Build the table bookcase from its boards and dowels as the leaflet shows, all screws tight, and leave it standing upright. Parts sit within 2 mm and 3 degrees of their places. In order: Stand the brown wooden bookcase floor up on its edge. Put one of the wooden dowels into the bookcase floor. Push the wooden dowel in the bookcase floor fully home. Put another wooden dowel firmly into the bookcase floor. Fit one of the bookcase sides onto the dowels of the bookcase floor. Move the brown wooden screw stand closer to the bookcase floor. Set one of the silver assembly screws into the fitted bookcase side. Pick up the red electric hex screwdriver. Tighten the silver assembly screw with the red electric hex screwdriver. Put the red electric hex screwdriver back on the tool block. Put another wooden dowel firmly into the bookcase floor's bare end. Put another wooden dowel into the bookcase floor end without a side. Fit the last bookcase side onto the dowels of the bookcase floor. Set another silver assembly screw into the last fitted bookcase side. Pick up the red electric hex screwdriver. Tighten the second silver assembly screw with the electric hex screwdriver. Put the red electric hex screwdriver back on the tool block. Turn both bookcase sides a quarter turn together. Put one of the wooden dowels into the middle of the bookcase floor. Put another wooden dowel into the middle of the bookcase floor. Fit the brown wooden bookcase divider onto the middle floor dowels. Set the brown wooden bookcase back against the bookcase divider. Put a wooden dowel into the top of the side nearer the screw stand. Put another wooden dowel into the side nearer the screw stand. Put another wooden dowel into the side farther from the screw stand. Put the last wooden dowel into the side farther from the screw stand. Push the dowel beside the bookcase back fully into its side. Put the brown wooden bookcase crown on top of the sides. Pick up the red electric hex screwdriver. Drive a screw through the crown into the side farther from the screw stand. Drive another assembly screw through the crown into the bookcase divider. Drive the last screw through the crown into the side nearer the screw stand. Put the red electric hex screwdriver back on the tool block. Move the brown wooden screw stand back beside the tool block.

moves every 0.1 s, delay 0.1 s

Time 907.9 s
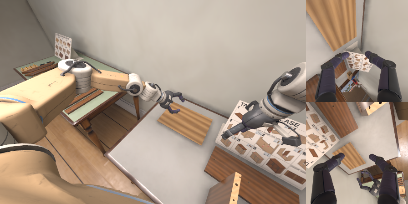C545 R571593306494599516406500465064t500459646i500539647e604510250 L538622367574562525540429559040t500529646i500472647e437555334 E528544

B514518485
B509512490
B505506494
hold
hold
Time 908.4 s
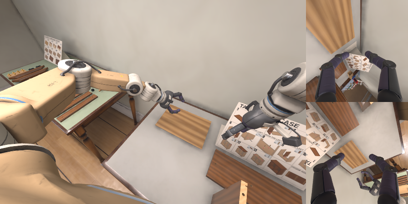C545 R571593306494599516406500465064t500459646i500539647e604510250 L538621367574562525540429559040t500529646i500472647e437555334 E528544

hold
hold
hold
hold
hold
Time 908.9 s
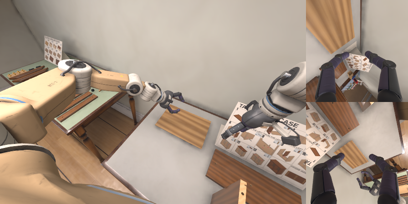C545 R571593307494599516406500465064t500459646i500539647e603510251 L538622368574562525540429559040t500529646i500472647e436555335 E528544

hold
R500501498 L500500498
R500506498e502515503 L500505499e501513499
R500512499e503526504 L500512499e500524498
R500519499e503532504 L499519499e500530498
R500523499e502534505 L500523499e501531498
